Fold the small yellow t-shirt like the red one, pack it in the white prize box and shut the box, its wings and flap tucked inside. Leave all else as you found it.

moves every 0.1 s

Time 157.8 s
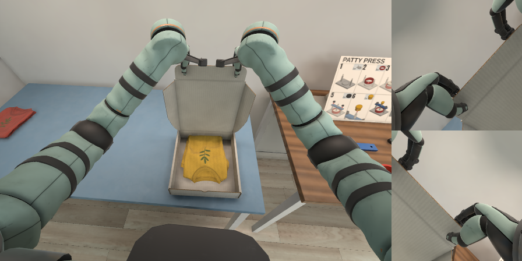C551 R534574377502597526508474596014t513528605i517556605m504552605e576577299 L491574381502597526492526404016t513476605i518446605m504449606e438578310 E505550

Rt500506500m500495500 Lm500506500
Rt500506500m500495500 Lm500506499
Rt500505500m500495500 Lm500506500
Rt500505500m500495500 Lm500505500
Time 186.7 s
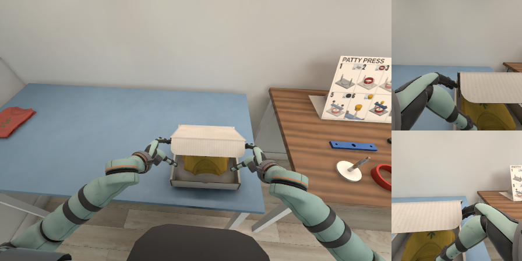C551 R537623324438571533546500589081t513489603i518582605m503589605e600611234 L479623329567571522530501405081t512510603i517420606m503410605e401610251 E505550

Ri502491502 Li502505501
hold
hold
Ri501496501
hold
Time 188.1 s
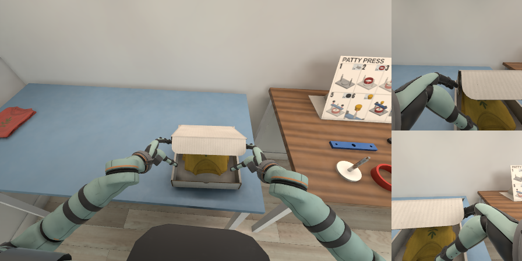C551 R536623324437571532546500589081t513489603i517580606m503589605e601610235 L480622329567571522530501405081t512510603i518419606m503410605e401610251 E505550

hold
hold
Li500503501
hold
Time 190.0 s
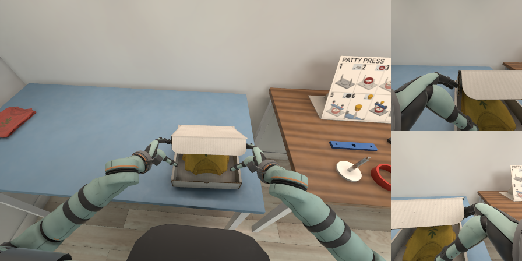C551 R536623324437571532546500589081t513489603i517581606m503589605e601610235 L480622329567571522530501405081t512510603i517419606m503410605e401610251 E505550

R499499500i501496501
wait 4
Ri502496501
Li501503501
hold
R498500499e503497502 L501500499
R498502497e503498499 L501503497
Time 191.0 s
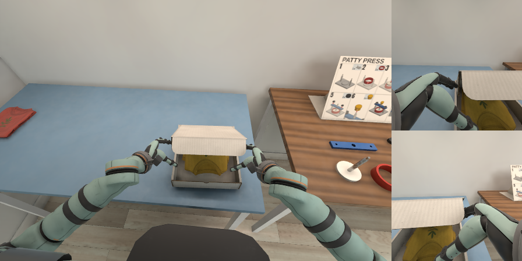C551 R536623324437571532546500589081t513489603i518580606m503589605e601610235 L479623329567571522530501405081t512510603i517419606m503410605e401610251 E505550

R499505495 L501507495i502502500
R499509492 L500510492e497500493
R498512489 L500513489i501501500e497499490
R498514489i501497500 L500515488
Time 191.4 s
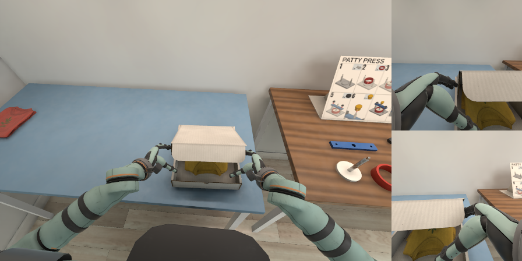C551 R536627321437571532546500589081t513489603i518580606m503589605e601610230 L479627326567571522530501405081t512510603i518418606m503410605e400610247 E505550

R498515489i501498500 L500516489
R498516489 L501517489499500500500
R498517489500500500500 L501518489i500504501
R498517490i501498501 L500518490500499500500
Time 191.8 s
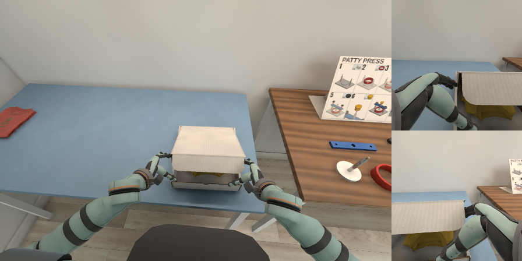C551 R536636316437571533546500589081t513489603i518580606m503589605e599611224 L479635321567571522531500405081t512510603i518417606m503410605e401610240 E505550

R498518492500501500500t500501500i501496501m500499500 L500518491t500499500i500506501m500501500
R498518493500502500500 L501519492500498500500
R498518494500503500500t500503501i500502500m501500500e491504490 L501519494500497500500t500498501i499507501m500503500e508504489
R497517496500504500500i500505499m500498500 L501518495499497500500
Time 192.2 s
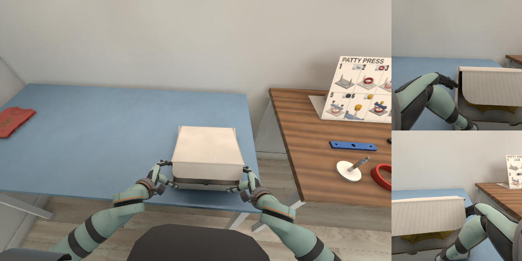C551 R535643313438571535549500587081t513491603i518579607m503589605e596613219 L479643318566571524534501406081t513509603i518419606m503412605e404612234 E505550

R498516497500503500500i500505499m500497500 L501515497499497500500t500498501i500507502m500503500
R498512498500502500500i501504499m500497500 L501512498500497500500
R499507499500502500500t500501500 L501508499500498500500i500504501
R500503500 Li500495499
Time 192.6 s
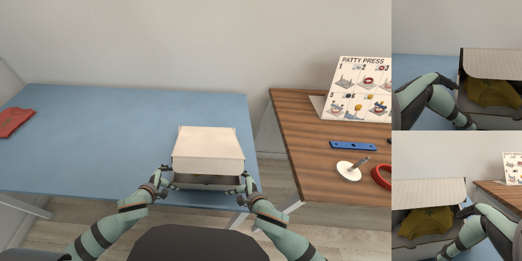C551 R534648312440571537553500585080t513493604i518585605m503586605e591614216 L479648317565571527538500407075t513507604i518426608m503414605e408614231 E505550

Li500490498
Li500490498
hold
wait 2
R500499501 L501499501
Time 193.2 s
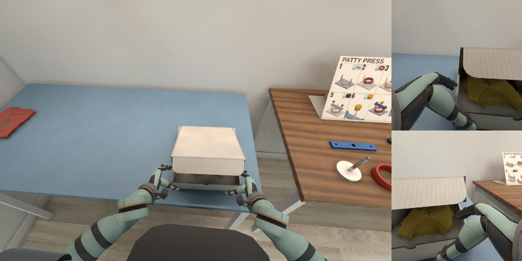C551 R534648312440571537553500585080t513493604i518586605m503586605e591614216 L479648317565571527538500407080t513507604i517415606m503414605e408614231 E505550

hold
L500499501
hold
hold
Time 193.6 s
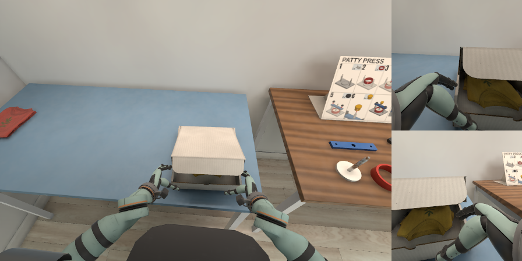C551 R534649313440571537553500585080t513493604i518586605m503586605e591614216 L479648317565571527538500407080t513507604i517415606m503414605e408614231 E505550

R507498501500499499500 L499498499i500499500m500499500
R514497502500498499500t500498500i500502500m500502500 L498497498500499501500t500502499i500498499m500498500
R520494502499496499500 L498494498500498501500
R523491502499495499500 L497491498499499502500i500497499m500498500
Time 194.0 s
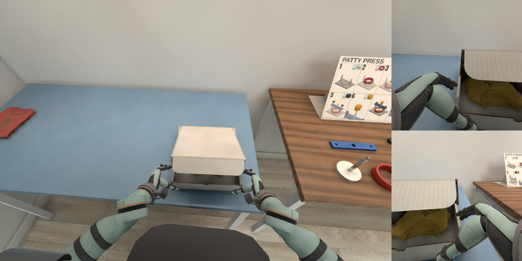C551 R540648313440572535550500587081t513492604i518587605m503587605e598611217 L479647317564571528539500408081t513508604i517416606m503413605e408614230 E505550

R519485503499492496500t500499500m500501500e536479517 L495486499499505505500
R513479502498488492500t500499500i500502499m500501500 L493480501499510508500t500501500
R509473501498486490500m500501500 L492473502499513510500t500501500m500499500
R507469501498486490500t500499500i500503499m500502500 L492468503499514510500e470480534
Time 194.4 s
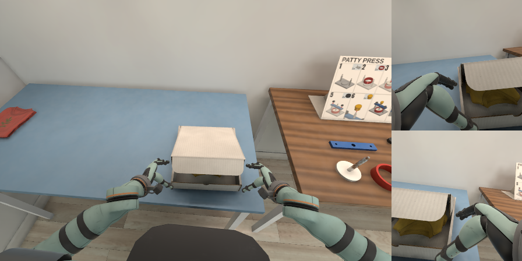C551 R547638313443579522533497594081t513490604i518585606m503588605e613601226 L475638317558580517525503403081t513510603i517413605m503412605e400610237 E505550

R505467501498486490500m500501500 L492467502499514510500t500501500i500498499m500499500e472477536
R504468501498486490500i500504499m500501500 L494468501499514510500e476477535
R502472501499486490500 L497472501499514510500
R499477501500486490500 L500477501500514510500
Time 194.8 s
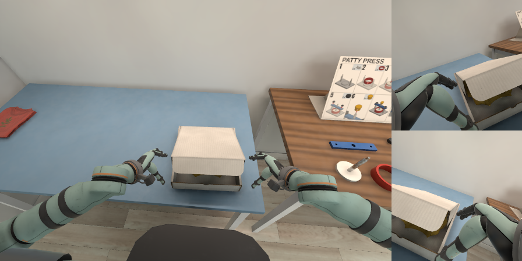C551 R549627313452587511515496599081t513490603i518588605m503589605e624587238 L473627317549587507506504400081t513511603i517415605m503411605e390600252 E505550

R496480501501487490500 L503480500502514510500
R494481501501487490500 L505482500503514510500
R492483501502486490500 L507483501503514509500
R491486501503486490500 L509486500503513509500
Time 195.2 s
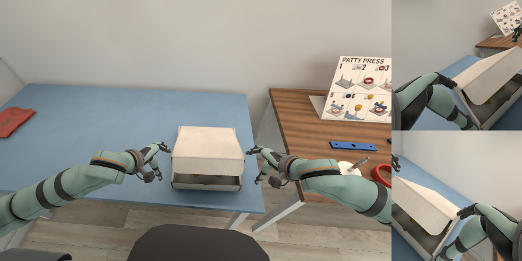C551 R546619314466594504490492599081t513490603i518589604m503589605e626580248 L475619317534594501482508402081t513511603i517415605m503411605e388594264 E505550

R490489501503486491500 L510490501504513510500
R489494502503487491500 L511494501504514509500
R486498504504487491500 L513497503505513509500
R483501506506487491500 L516501505507513508500
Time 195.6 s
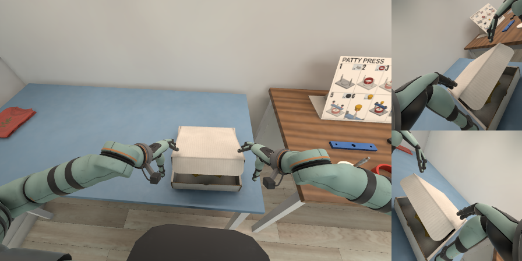C551 R542617315478597504472490595081t513490603i518589604m503589605e624578257 L479617318522598502464510407081t513511603i517415605m503411605e391592274 E505550

R482504508507487491500 L518504506507513508500
R482506508506487491500 L518506506507513508500
R485508505506488492500 L515508504507513507500
R490509502505489494500 L511509502506511506500
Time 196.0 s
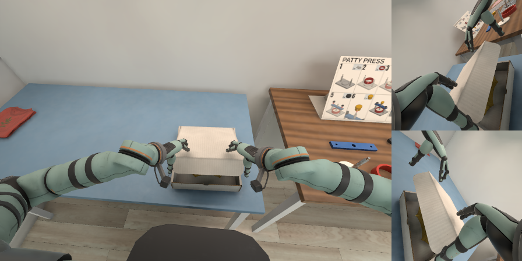C551 R535621319490599510452487587081t513490603i518589604m503589605e619581264 L486621321511599509445514418081t513511603i517415605m503411605e397593280 E505550

R495510498505493497500 L505510498505506502500
R499509495504498500500 L501509494504502499500
R500505495 L499505494
R500501497501500501500
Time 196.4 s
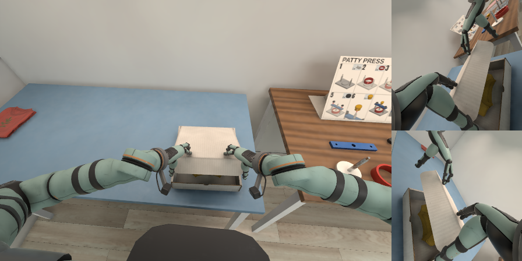C551 R534625318491599515447483583081t513490603i518589604m503589605e618584263 L488625320510598514440517422081t513511603i517414605m503411605e397595279 E505550

Li501496499
Li501495498
L500500500
R499501497501500501500 L500502497501500499500i500498499
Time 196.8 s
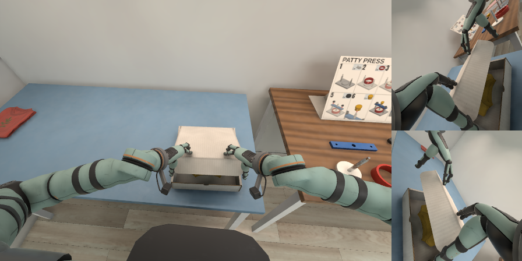C551 R534625318491598515447483583081t513490603i518589604m503589605e618584262 L488625320510598514440517422081t513510603i518412605m503411605e397595278 E505550

R500505495 L500505495502500498500
R500506494502500501500 L500506494
R500506495502500501500 L499506495502500499500
hold
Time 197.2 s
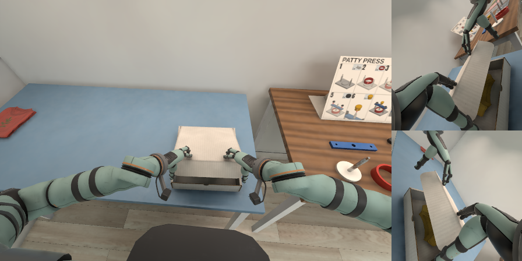C551 R534628317489598517447480582081t513490603i518589604m503589605e618586259 L488628319513598517440521423081t513511603i517412605m503411605e397597275 E505550

L500500498i501497499
hold
R499499499
hold
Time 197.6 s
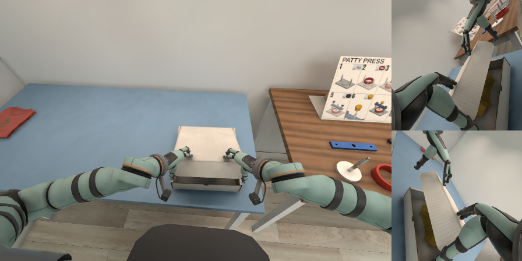C551 R534628317489598517447480582081t513490603i518589604m503589605e618587258 L488628319513598517440521423081t513511603i518411604m503411605e397597274 E505550

Ri499500500 Li500498499
Li500499500
R499499498 L500499498i499500500
Ri500499500
Li500501500
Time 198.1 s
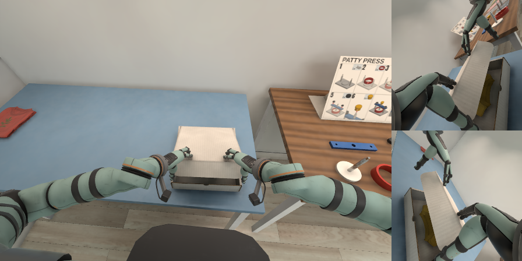C551 R534628316489598517447480582081t513490603i517589604m503589605e618587258 L488628318513598517440521423081t513510603i517410604m503411605e397597274 E505550

Ri501499500
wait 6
Ri501499500
hold
Ri501497501
Ri500496501 Li500501500
Ri500494502 Li500503500
Ri500493502 Li500503501
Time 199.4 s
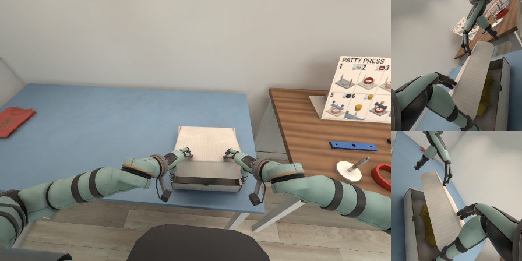C551 R534628316489598517447479583081t513490603i518588604m503589605e618587258 L488628318513598517440521423081t513510603i518412604m503411605e397597274 E505550

Ri500493502 Li500500501
Ri500493502 Li500498500
Ri500493502
hold
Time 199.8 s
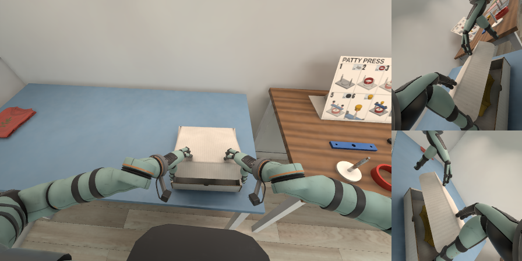C551 R534628316489598517447479582081t513490603i518583606m503589605e618587258 L488628318513598517440521423081t513510603i518411604m503411605e397597274 E505550

Ri499494501
hold
R500501498501500500500i499497500 L500500498
R500504496502500501500 L499504497502500498500
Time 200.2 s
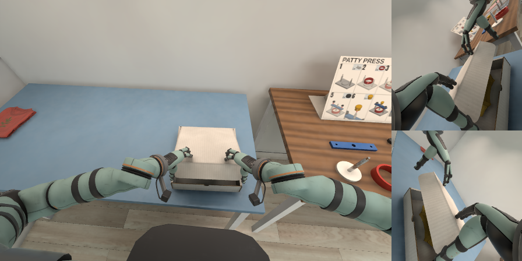C551 R534628316489598518447479582081t513490603i517579606m503589605e618587258 L488628318513598517440521423081t513510603i518411604m503411605e397597274 E505550

R500507495503500502500i500499500 L499507495503500498500
R500508495503500502500 L500507495503500498500
R500506496502500501500 L500505496
L500502498501500499500
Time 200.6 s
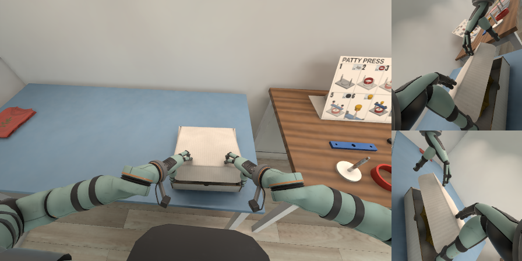C551 R533632315487597521448475582081t513490603i517580606m503589605e618590254 L488631317515597520441525423081t513510603i518411604m503411605e396599270 E505550

hold
R500499499
hold
hold
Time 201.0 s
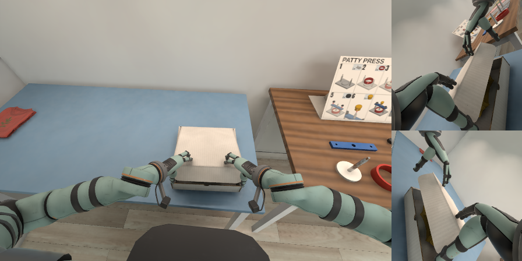C551 R533632315486597522448474581081t513490603i517580606m503589605e618590253 L488632317516597521441526424081t513510603i518411604m503411605e396599269 E505550

R500503497502500502500i500497501 L500503498502500499500
R500508496504500503500 L499508496504500497500
R500510495505500503500 L499509495505500496500
R500510495505500502500e498507487 L500509495505500497500
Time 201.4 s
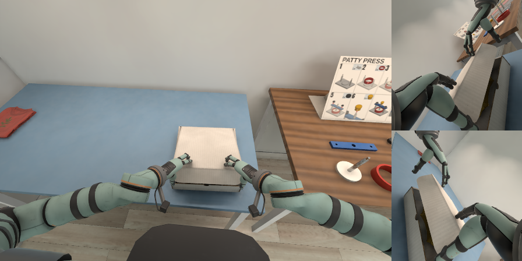C551 R533635314483595526449469580081t513490603i517580607m503589605e617593248 L488635316519595525442532425081t513510603i518411604m503411605e395601265 E505550

R500506497503500501500i501499500 L500505497
hold
Ri501500500
hold
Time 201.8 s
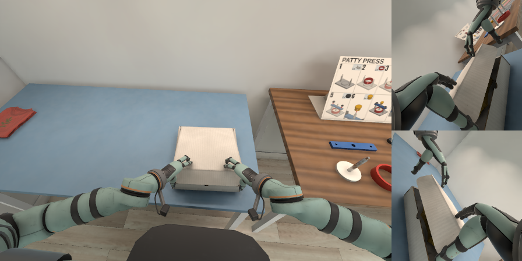C551 R533637314482594529449466579081t513490603i518580606m503589605e617594247 L488637316520594527443534426081t513510603i518411604m503411605e395602263 E505550

R500500499500500501500 L500500499500500499500
R500503498502500502500 L500503498502500498500
R499507497504500502500i500500499 L500507497504500497500
R499509497504500502500 L500509496504500497500
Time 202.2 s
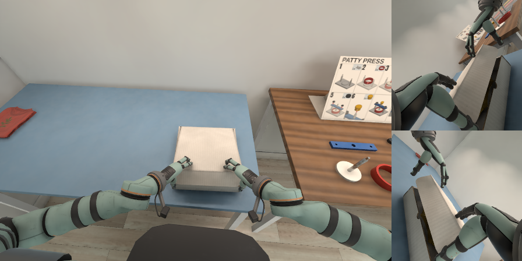C551 R533639313480593532450462578081t513490603i518581606m503589605e617595244 L488639316523593530443538427081t513510603i518411604m503411605e395603260 E505550

R499510497504500503500i500501500 L499509496504500497500e500504488
R499510496505500503500 L499509497505500497500e501505487
R500509496505500502500i500499501 L500509497504500497500e502506486
R500505498i500497501 L500505498502500498500e502504491
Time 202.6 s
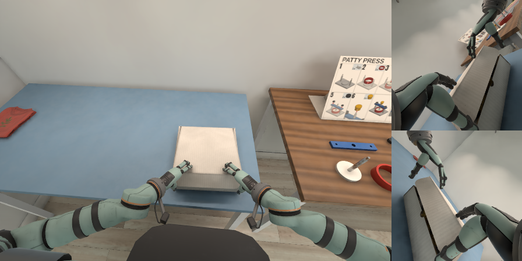C551 R533643312476589538452455575081t513490603i518583606m503589605e614599237 L488643315527590535445545429081t513510603i518411604m503411605e395605254 E505550

L500501499e501501496
Ri500497500 Le500500499
hold
hold
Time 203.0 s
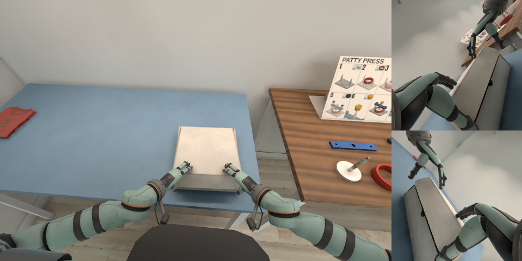C551 R533644312476589539452455575081t513490603i518582606m503589605e614600236 L488644314528589536446545429081t513510603i518411604m503411605e396605253 E505550

R500499499
hold
Ri500497501 L500498500
Ri500496501
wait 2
R500499500i500495501m500499500 Lt500499500i500501500
R500499500500500501500t500502501i500496502m500498500 L500499500501500499500t500498501i500502501m500502500
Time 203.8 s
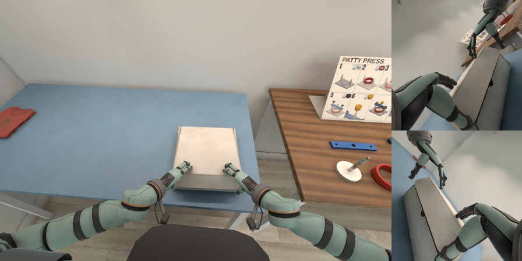C551 R533644312476589538452455575081t513490603i518581606m503589605e614600236 L488643315528589536446546430081t513510603i518412604m503411605e396605253 E505550

R499499500501500501500t500504501i500498501m500499500 L500498500t500496501i500505502
R499498501t500507502i500497500m500498500 L501498501i500504501m500503500
R499498501501500500500i500498500 L501498501501500499500t500495501i500504501m500501500
R499499501501500501500t500505501i500498499m500498500 L501498501502500499500t500489502i500506501m500502500
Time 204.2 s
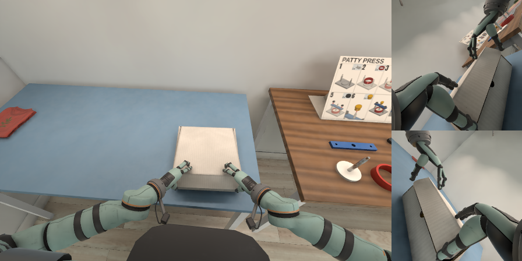C551 R533643313475588540452453574074t513496605i518579606m503587605e613601236 L488643315529588537446547430077t513505604i517418607m503413605e396606253 E505550

R499499501501500501500t500504501i500497500m500497500 L501498501t500498500i500500499m500504500
R499498502502500501500 L501499502501500499500t500490501i500499500
R498498502502500501500t500503501i500497500m500497500 L501499502502500499500t500502499i500493498m500502500
R498499501502500501500t500503501i500497500 L502499501502500498500t500499499i500496498m500505500
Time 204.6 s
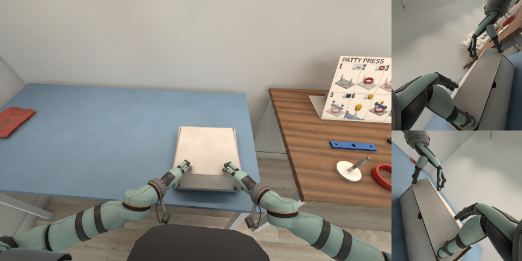C551 R532643314473587542453450573068t513499606i517576606m503584605e612602235 L489643316530587540447550432069t513499605i517419607m503417605e397606252 E505550

R499500501504500502500t500504501i500497500m500498501 L502499501503500497500m500505500
R499500501505500503500t500498498i500501499m500496500 L501500501505500497500t500497500i500501499m500505500
R498500501505500503500m500495500 L501500501505500496500i500503499m500501500
R498500502506500504500t500500498i500500499 L501500501505499496500t500486500i500501500m500504500
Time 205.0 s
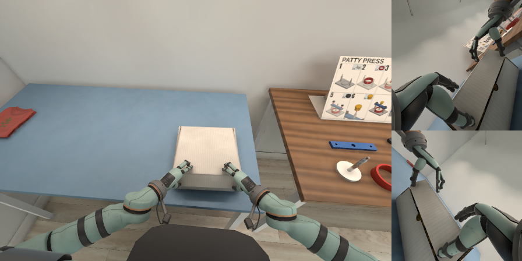C551 R531644315470582548455443569066t513499605i517575605m503580605e609605231 L490643317535582545450557435064t513499605i517423607m503422605e399608248 E505550

R498500502506500504500m500495500 L501500502506499496500t501474498i500509501m500508500
R499501502506500504500t499505500i500496500m500495500 L502500502507500495500t501469496i500513501m500511499
R499501502508501505500t499506500m500495500 L502500502508500494500t502465490i500523498m500515498
R499500501509501506500t500506500i500496500m500495500 L501501502508500494500t501479493i500517496m500512498
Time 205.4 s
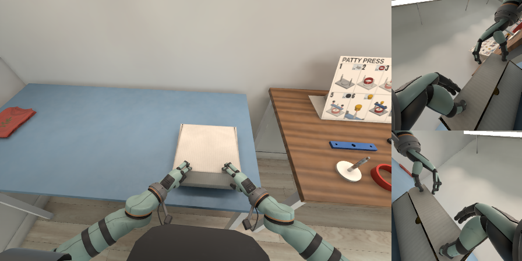C551 R531644316465576555459435564058t513503604i517573605m503575605e601610222 L491644318540575552454566440025t514470602i517434608m503432604e405613238 E505550

R499501501509500505500t500505500m500495500 L501501501508500494500t500492497i500510496m500509499
R499501501508500504500t500505500i500496500m500498500 L501501501508500494500t500497500i500508496m500512499
R499501502506500504500t501519499i500488499m500494499 L501502501506500496500t499506504i500502499m500506501
R499500502505500503500t502532494i500479497m500489498 L500501501504499497500t498519506i500493501m500495502e536504479
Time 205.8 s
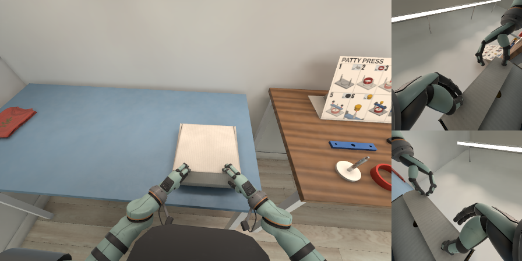C551 R530644317460566563464425556047t513509604i517567605m504571605e589615215 L491644319546566560459575448002t515460599i517446603m503445603e423618222 E505550

R499500502t502533492i500480496m500487498 L500500502t498529506i501486502m500486502
Rt499489501i500509501m500502501 Lt499526503i501486501m500487501
Ri500517502 Lt499520501
Ri500519502 Lt499513500i500497500
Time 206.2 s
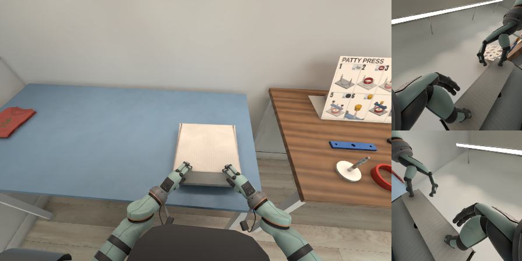C551 R530645317459564565465423554038t514516605i518566605m503567605e586616213 L491645319547564561461577449046t513490604i518431605m503432605e428618219 E505550

Rt499484500i500507500 Lt500504500
Rt499491499i500501500 Lt500499500
Rt499498500
R500499501t500502500
Lt500498500
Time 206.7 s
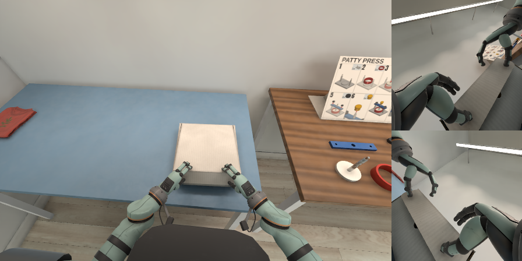C551 R530645317459564565465423554050t513507604i518569605m503569606e586616214 L491644319546564561461577449048t513491604i518431605m503431605e428618220 E505550

R500499501t500503500
Rt500503500
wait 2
R500498501 L500498500
Rt499502500e500503499 Le497503500
Re504506499 Le492507503
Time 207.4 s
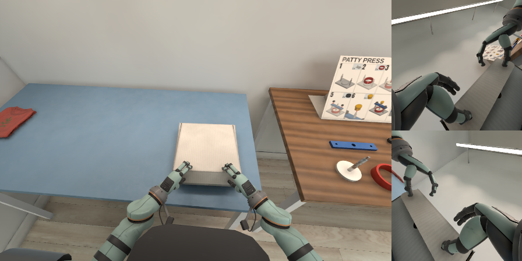C551 R530644317459564565465423554046t513510604i518569605m503569606e586616214 L492644319546564561461577449047t513490604i518431605m503431605e428618219 E505550

Re509509501 Le484510506
R500498500e513510503 Le476512511
Re515512504 Le470512517
Rt500499500e517513506 Le465512523
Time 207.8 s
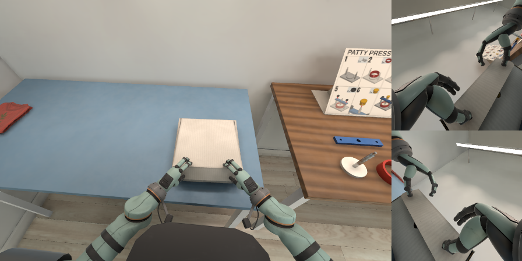C551 R530637316459565564465424554045t512511604i518569605m503569606e591613213 L491636318546564561461576449047t513490604i518431605m503431605e418615223 E505550

Re517513507 L500497501e466511526
Re516513508 Le472511525
Rt500498500e516513509 L500498500e477511522
Re515512509 Le482511518
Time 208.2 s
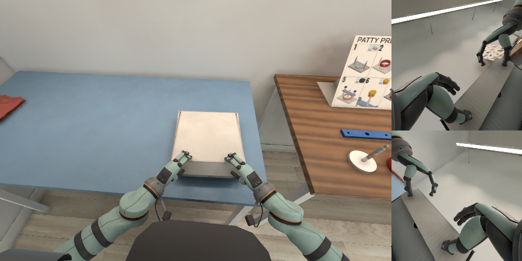C553 R530627313459565564465424554046t513510604i518569605m503569606e599609214 L491627315546564561461576449047t513490604i518431605m503431605e405611230 E505550

Re512511508 Le487511515
R500499501e509509507 Le491509511
Re507507506 L500499500e494508508
R499499500e504505503 L500500500e496505505
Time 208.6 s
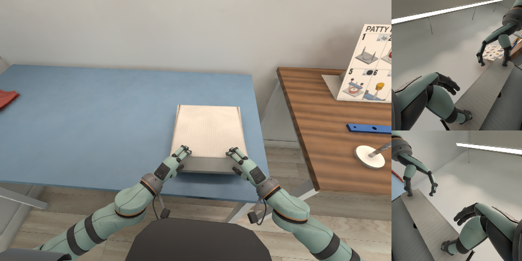C554 R529621311459565564465424554047t513509604i518569605m503569606e603606215 L491621313546564561461577449047t513490604i518431605m503431605e400608234 E505550

Rt500501500e502503501 Le498503503
hold
hold
L500498499m500501500
